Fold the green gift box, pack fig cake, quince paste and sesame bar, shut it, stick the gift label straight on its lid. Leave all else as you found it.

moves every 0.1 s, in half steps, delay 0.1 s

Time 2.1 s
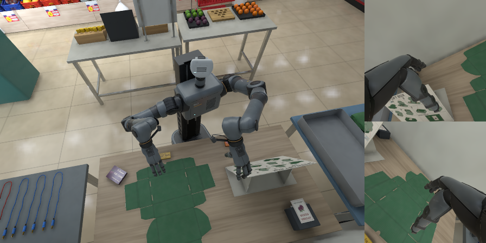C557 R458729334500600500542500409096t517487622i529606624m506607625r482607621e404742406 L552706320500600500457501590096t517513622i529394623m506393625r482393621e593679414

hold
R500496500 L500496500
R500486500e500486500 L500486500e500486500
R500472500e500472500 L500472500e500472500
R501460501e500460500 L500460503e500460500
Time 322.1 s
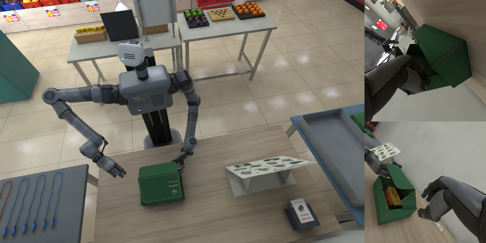C557 R403747327543585469569447450032t516522623i526572625m506571624r487540567e313683414 L485770329514501401599497514000t517458622i524445624m506446623r486457556e512759466

Rt501474500i503528499m500523502r499523547
Rt501473497i502525497m500525500r496558548
Rm500521498r495559528
Ri501506498r497538506
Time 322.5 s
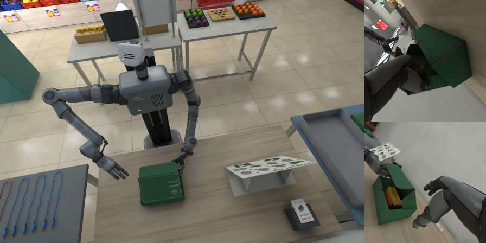C557 R403747327543585469569447450091t517492623i529603624m506598626r485578622e313683414 L485770329514501401599497514000t517458622i524445624m506446623r486457556e512759466

Rr499515498
Rr499509499
hold
R504500498504502501500
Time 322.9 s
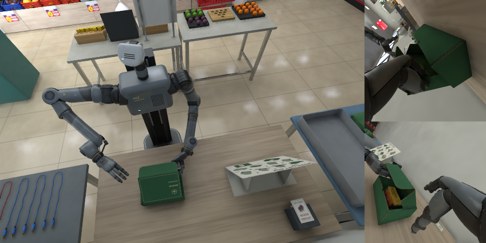C557 R403747327543585469569447450096t517487622i529602625m506607625r482605621e313683414 L485770329514501401599497514000t517458622i524445624m506446623r486457556e512759466

R513498498507502504500
R520492497509506505500e497540500 Lt505473487i498522488
R524486492509510505500e500548497
R527482489507514504500e501550496
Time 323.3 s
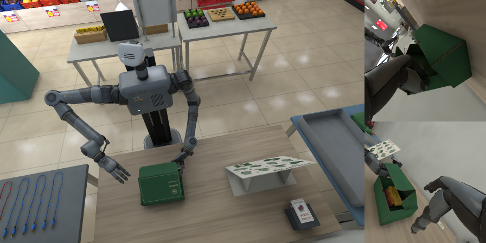C557 R406747326539588472569452446096t517487622i529602625m506607625r482607621e313688415 L485770329514501401599497514000t517459622i524445624m506446623r486457556e512759466

R524478487504514504500e503544491
R517482488501512501500e504530490
R510492493500508500500e500518497
hold
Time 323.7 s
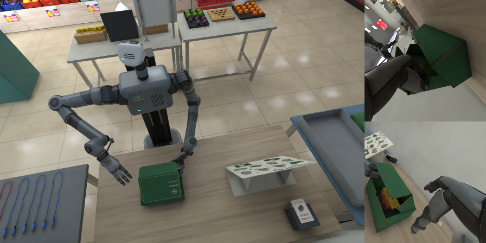C557 R410743324535589471564455438096t517487622i529602625m506607625r482607621e313697413 L485770329514501401599497514000t517459623i524445624m506446623r486457556e512759466

hold
hold
R519494483t500505502i500497500m500494500r500495500
R540486467t500510502i499491500m500489500r501489500
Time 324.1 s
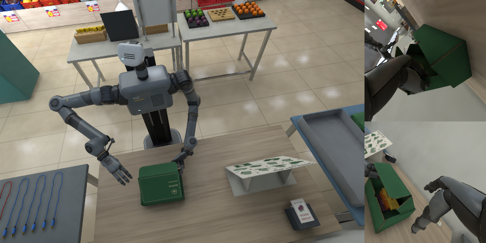C557 R411742324535589471564455438096t517487622i529602625m506607625r482607621e314698413 L485770329514501401599497514000t517459623i524445624m506446623r486457556e512759466

R550482459t500510501i499491499m500488500r501489499
R550486465501502501500t500511500m500488500r501490499
R553488476507514504500t500511500i499494499m500490500r501490500
R558490486514526508500i500496501m500497500
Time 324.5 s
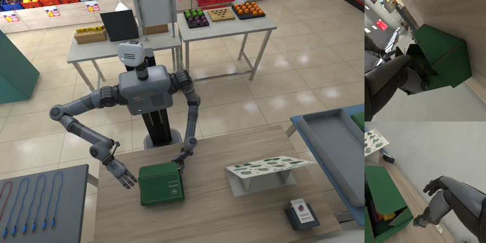C557 R422739316533590471563456436073t517501624i528591625m506591625r483592621e317702399 L485770329514501401599497514000t517459623i524446624m506446623r486457556e512759466

R562494501520532511500t499502500i500498500m500499500r500498500
R561500517520534514500t500505500i500497500m500498500r500498500
R556506528519534512500t500517499i499490499m500494499r500499500
R552510533519534512500t500502500i500499500m500499500
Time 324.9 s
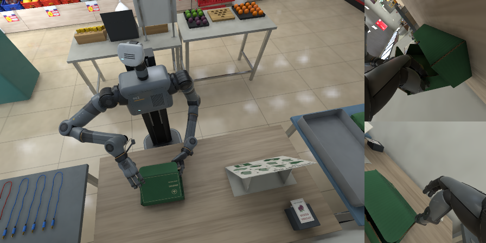C557 R435739318519596478548471417061t517509624i527585625m506587625r484587621e328716383 L485770329514501401599497514000t517459623i524446624m506446623r486457556e512759466

R549516533522534512500t500495500i500503500m500500501
R549522527523534514500m500501500
R549532521522534515500
R543536516520532514500
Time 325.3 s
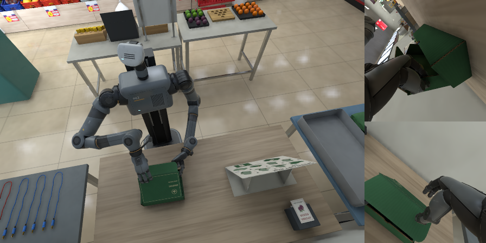C557 R445743325507599490527489404061t517508624i527586625m506586625r484587621e347726367 L485770329514501401599497514000t517459623i524446624m506446623r486457556e512759466

R526536508512520508500
R507532501
R499526499
R497518497
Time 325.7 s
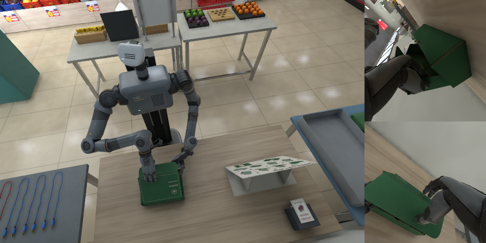C557 R450750327501600497515497401062t517507624i527586625m506586624r484587621e359730362 L485770329514501401599497514000t517459623i524446624m506446623r486457556e512759466

hold
hold
hold
R500502500
L499500499500500500500
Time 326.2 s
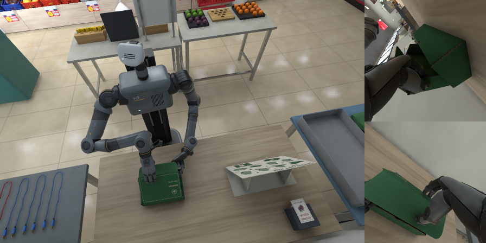C557 R450752327501600497516497401062t517507624i527586625m506586624r484587621e358731363 L485770329514501401599497514000t517459623i524446624m506446623r486457556e512759466

hold
hold
hold
R499500499 L500500500500500500500
hold
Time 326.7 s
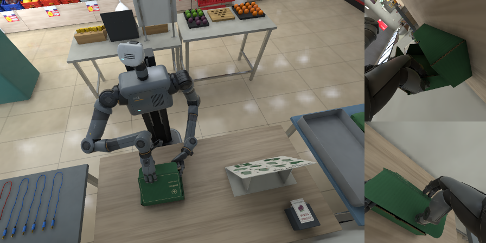C557 R450752327501600497516497401062t517507624i527586625m506586624r484587621e358731363 L485770329514501401599498514000t517459623i524446624m506446623r486457556e512760466

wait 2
Rt499500500 Lt505474488i498521490m500508496
Lt502487495i499510495m500504498
Lt500501500i500500499m500501500
Li500499500m500499500
Lt500501500i500498500m500498500
Lt500501499i500498500m500497499
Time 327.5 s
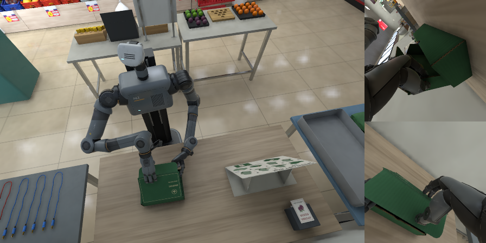C557 R450752327501600497516497401062t517507624i527586625m506586624r484587621e358731363 L485770329514500401599498514000t516462623i524445624m506445624r486457556e512760466

Lt500502500i500497500m500497500
Lt501509500i501491501m500491501r500502504
Lt501516500i501487501m500487501r500501505
Lt500513500r500501505
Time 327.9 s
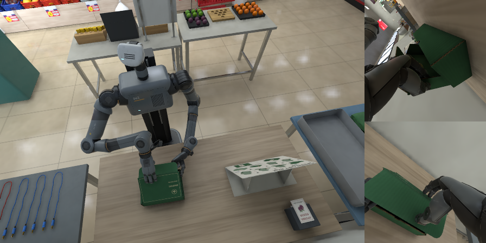C557 R450752327501600497516497401062t516507624i527586625m506586624r484587621e358731363 L485770329514501401599498514009t517466623i525440624m506440624r487458557e512760466

Rt500500499 Lt500506500r500501506
hold
Lr500501504
hold
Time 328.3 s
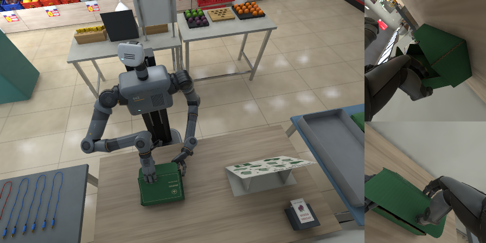C557 R450752327501600497516497401062t517507623i527586625m506586624r484587621e358731363 L485770329514501401599498514031t517477623i526430625m506430624r487460565e512760466

hold
Rt501500501
hold
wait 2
L497502511
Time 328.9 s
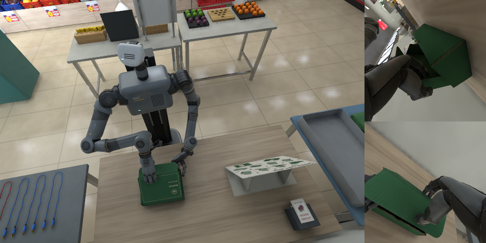C557 R449752327501600497516497401062t517507624i527586625m506586624r484587621e358731363 L485770329514501401599498514031t517477623i526430625m506429624r487460567e512760466

L496504530503500500500
L497502552
Rt500501500 L500496569
L510492562507498510500
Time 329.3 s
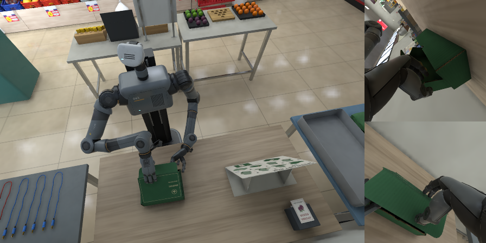C557 R449752327501600497516497401062t517507624i527586625m506586624r484587621e358731363 L485770337514502401599497514031t517477623i526430625m506429624r487460567e511758472

L524488539522496526500
L533486520532494536500
L537484516536494537500
Rt499500500 L536482515536494537500
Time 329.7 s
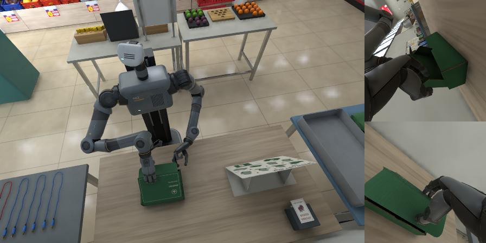C557 R450752327501600497516497401062t517508624i527586625m506586624r484587621e358731363 L490768346515522404597514518031t517477623i526430625m506429624r487460567e520751481

L537480513538492539500
L536476509536492540500
L534472505535492539500
L532468498536492537500
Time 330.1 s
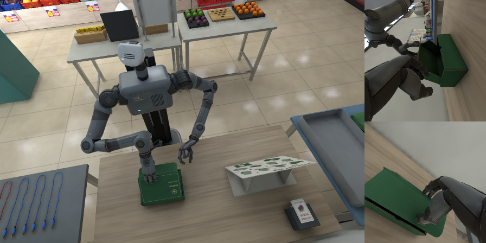C557 R450752327501600497516497401062t516508624i527586625m506586624r484587621e358731363 L498764349509551414589535530031t517477623i526430625m506429624r487460567e541737478

L531466494536492537500
L528464488535492539500
Rt501500500 L524462484533492537500
L519462480535494536500
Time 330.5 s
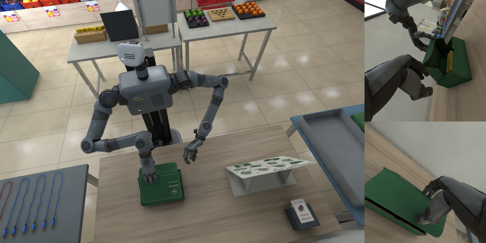C557 R450752327501600497516497401062t516507624i527586625m506586624r484587621e358731363 L504757347495572431574549546031t517477623i526430625m506429624r487460567e556720471

L518464478536494537500
Rt500499500 L519462477535492539500
L518462478535492539500
L527492487526494528500
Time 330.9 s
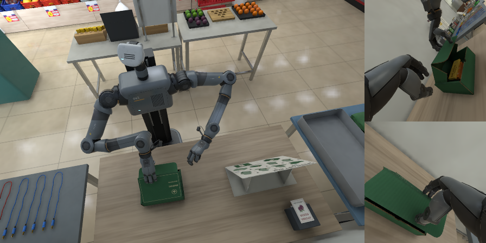C557 R449752327501600497516497401062t517507624i527586625m506586624r484587621e358731363 L507750343475584451556554563031t517477623i526430625m506429624r487460567e564702461

L537540496
L533552503
L516528504500500500500
hold
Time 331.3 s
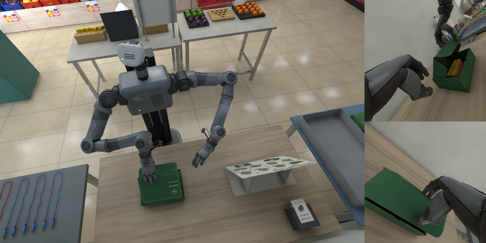C557 R450752327501600497516497401062t517507624i527586625m506586624r484587621e358731363 L513756343468585458550553568031t517477623i526430625m506429624r487460567e565700459

hold
hold
Rt500501500
R504508498493500499500
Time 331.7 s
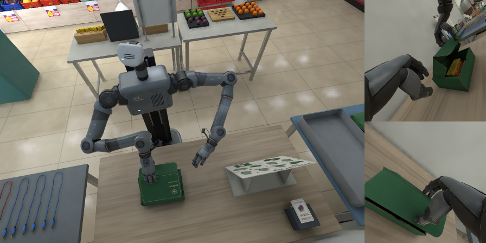C557 R449752327501600497516497401063t517507624i527586625m506586624r484587621e358731363 L513756343468585458551553568031t517477623i526430625m506429624r487460567e565701459

R507514496483500498500r500499500
R504518490483502498500t500505500i500498500m500499500
R502520486486500498500t501511500i500494500m500497500r500496500
R502518483490500499500t502522498i499488499m500494499
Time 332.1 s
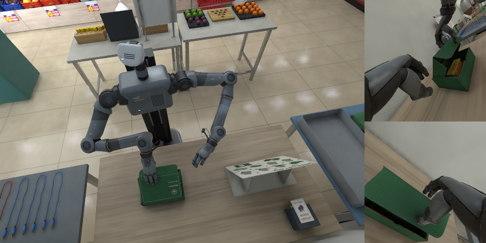C557 R450754325502599487515487402061t516508624i527585625m506586624r484586621e358732364 L513756343469585458551553568031t517477623i526430625m506429624r487460567e565701459

R502516483493500499500t502524497i499487499m500493499r501494500
R504514482499500499500t501513499i500493500m500497500
R502514480504500501500t500507499i499492499m500494500r501492500
R502512480t499500500i500496500m500497501r501492500
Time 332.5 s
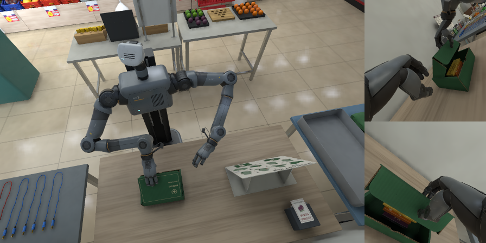C557 R451757322503599483515483403040t517521623i526576624m506579624r485579621e357732365 L513756343469585458551553568031t517477623i526430625m506429624r487460567e565701459

R502510483504500501500i500498500
R500508486t500502500i500501501
R498506490499500499500t500504500
R499506499486500498500t500506500i500498500m500497500r500498500
